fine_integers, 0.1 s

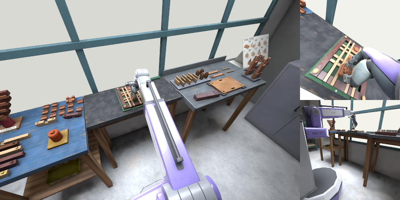R 707 -33 895, -12 13 -99, 99 0 -12, 25, tips 15 24 122, 24 62 123, 6 65 123, -8 28 65, -16 31 56. Base. Camera 32 137 1487, 67 -30 -68, -41 -91 0
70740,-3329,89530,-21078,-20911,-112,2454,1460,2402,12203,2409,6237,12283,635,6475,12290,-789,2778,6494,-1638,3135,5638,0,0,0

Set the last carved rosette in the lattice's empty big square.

70169,-4436,88867,-21140,-20849,57,961,1592,3776,11820,2299,5631,12191,581,5873,12083,-813,2767,6454,-1614,3115,5759,12,0,-1
